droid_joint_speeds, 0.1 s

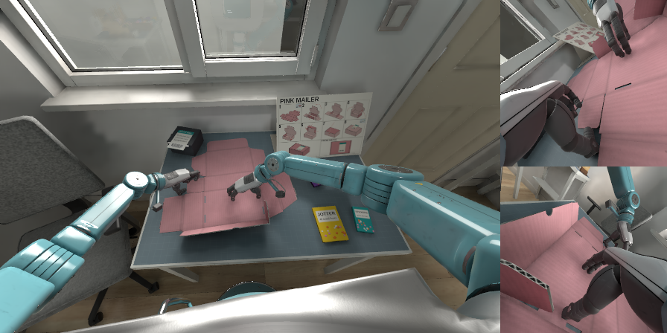R joints 56 22 -81 69 87 -42 -53, 466 -43 17, 2 1 -100, 9 100 1, 83, tips 15 -2 124, 21 96 126, 4 96 125. L joints 40 25 -46 53 98 -37 -75, 557 170 5, 16 -22 -96, -56 78 -27, 29, tips 15 -16 107, 16 -76 108, 6 -44 74. Torso joints 326. Base. Camera 132 -11 654, 60 -9 -80, -15 -99 0

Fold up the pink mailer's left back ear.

[0.00, -0.01, 0.00, -0.01, 0.00, 0.00, 0.00, 0.13, 0.000, 0.000, 0.000, 0.000, 0.000, 0.000, 0.000, 0.000, 0.000, -0.28, -0.15, 0.69, -0.21, 0.69, -0.32, -1.12, 0.71, 0.011, -0.013, 0.005, 0.000, 0.000, 0.000, 0.000, 0.000, 0.000, 0.000, 0.000, 0.000, 0.00]
